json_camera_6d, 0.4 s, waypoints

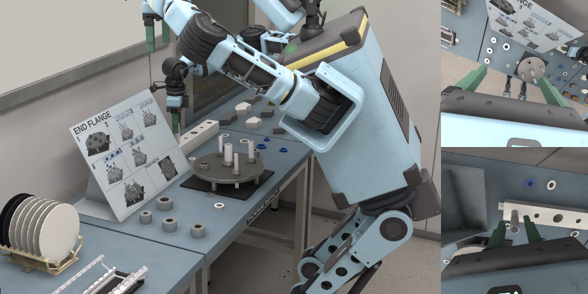R -151 -68 2317, 0 93 37, 11 -37 92, 38. L -171 -288 1860, 0 93 37, 26 -36 90, 110. Base. Camera 908, -1 -93 -37
{"right": {"position": [-0.151, -0.068, 2.317], "rotation": [-0.994, -0.037, 0.102, 0.109, -0.366, 0.924], "gripper": 0.038}, "left": {"position": [-0.171, -0.288, 1.860], "rotation": [-0.966, -0.095, 0.241, 0.259, -0.363, 0.895], "gripper": 0.110}, "base": [0.000, 0.000, 0.000]}

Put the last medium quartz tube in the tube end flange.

{"right": {"position": [-0.151, -0.066, 2.318], "rotation": [-0.994, -0.037, 0.102, 0.109, -0.366, 0.924], "gripper": 0.014}, "left": {"position": [-0.171, -0.288, 1.860], "rotation": [-0.966, -0.095, 0.241, 0.259, -0.363, 0.895], "gripper": 0.110}, "base": [0.000, 0.000, 0.000]}
